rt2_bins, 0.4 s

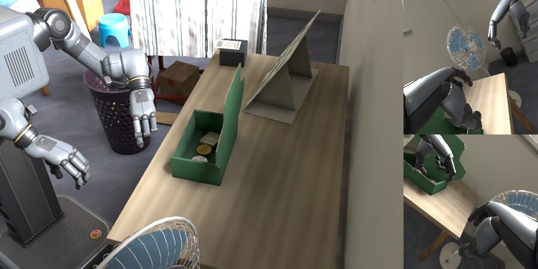R 479 -86 178, 13 5 -99, 92 36 14, 61, tips 17 8 124, 27 85 125, 6 85 125, -16 85 121. L 523 136 173, 19 -15 -97, -75 62 -24, 40, tips 16 -8 118, 27 -85 119, 6 -44 75, -13 -40 67. Base. Camera 1192 -468 926, -46 61 -64, 81 59 -2

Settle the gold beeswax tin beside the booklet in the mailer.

0 128 128 128 128 128 128 93 128 128 128 128 128 128 128 128 128 128 128 128 128 128 128 128 128 128 147 128 128 128 128 128 128 128 128 128 128 128 128 138 129 169
